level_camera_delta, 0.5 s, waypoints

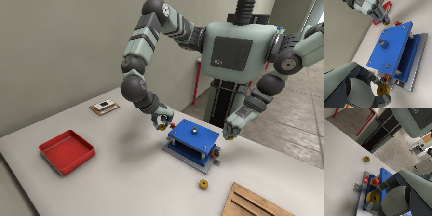R 8 363 441, 0 100 1, 88 0 47, 11, tips 13 24 104, 12 56 105, 5 38 52, -8 36 47. L 242 365 399, 1 100 1, 88 -1 48, 11, tips 12 -23 104, 13 -55 105, 5 -37 53, -9 -36 47. Base. Camera 1239, 1 54 84, 100 -2 0

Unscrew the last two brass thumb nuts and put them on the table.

R464559518500571500489t501515496i503485495r500500500 L540560488500572501489t501486496i502513496m500500500r500500500 B500500500
